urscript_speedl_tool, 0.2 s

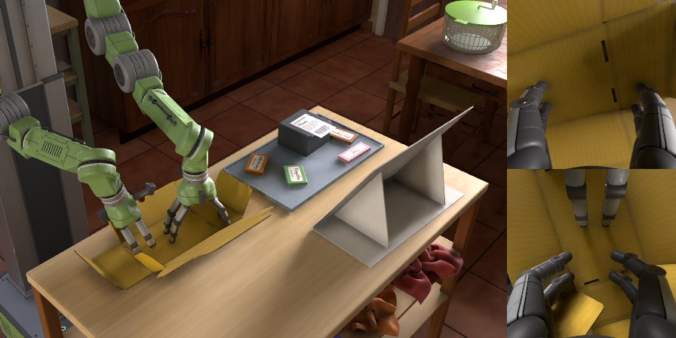R -249 1041 1145, 27 95 15, 47 0 -88, 56, tips 19 -36 147, 18 36 147, -18 36 147, -18 -36 146. L -115 1052 1208, 0 100 0, 88 0 47, 126, tips 18 74 147, 18 -74 146, -18 -74 147, -18 74 146. Base. Camera 1068, 1 59 81, 100 -3 0

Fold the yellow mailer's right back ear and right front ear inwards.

speedl(in_tool([0.012, 0.015, -0.021, 0.01, 0.00, -0.02]), a=5) # right
rq_move(142) # right
set_thumb([0.000, 0.000, 0.000]) # right
set_index([0.000, 0.000, 0.000]) # right
set_middle([0.000, 0.000, 0.000]) # right
set_ring([0.000, 0.000, 0.000]) # right
speedl(in_tool([0.003, -0.003, -0.136, 0.00, 0.00, 0.00]), a=5) # left
rq_move(0) # left
set_thumb([0.000, 0.000, 0.000]) # left
set_index([0.000, 0.000, 0.000]) # left
set_middle([0.000, 0.000, 0.000]) # left
set_ring([0.000, 0.000, 0.000]) # left
set_base([0.000, 0.000, 0.00])
